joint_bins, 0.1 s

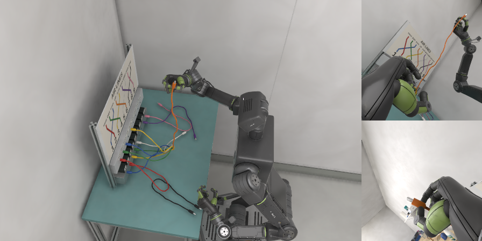R joints 84 28 -32 112 61 -37 116, 404 4 717, -17 94 28, 95 8 30, 1, tips 19 35 106, 18 57 108, 7 44 63, -10 43 56, -22 42 51. L joints -48 13 28 134 143 -62 -31, 210 181 249, 8 -99 9, -87 -11 -49, 17, tips 17 -25 106, 17 -69 108, 6 -44 75, -10 -40 66, -21 -39 59. Torso joints 456. Base. Camera 174 1014 1746, 12 -63 -77, -98 -17 -2

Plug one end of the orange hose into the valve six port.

130 126 129 125 127 128 130 0 128 128 128 128 128 128 128 128 128 128 128 128 128 128 128 128 128 128 128 128 128 128 45 128 128 128 128 128 128 128 128 128 128 128 128 128 128 128 128 128 128 128
